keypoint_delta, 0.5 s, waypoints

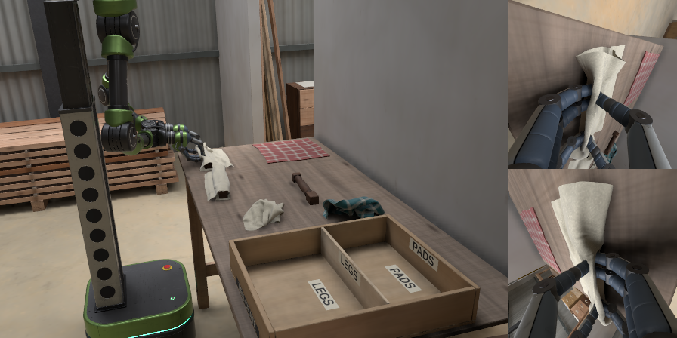R -259 650 1934, 66 71 24, -71 70 -9, 0, tips 0 -10 143, 12 9 145, -12 7 144. L -282 652 2038, 71 70 8, 68 -70 22, 0, tips 0 9 142, 12 -4 144, -12 -4 144. Base. Camera 685, -2 35 94, 100 4 0

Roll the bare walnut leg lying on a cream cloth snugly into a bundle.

R502503500522481500477524494t500482502i500518501m500520502 L502503502519481509477523495t500518503i500478502m500478502 B500500500
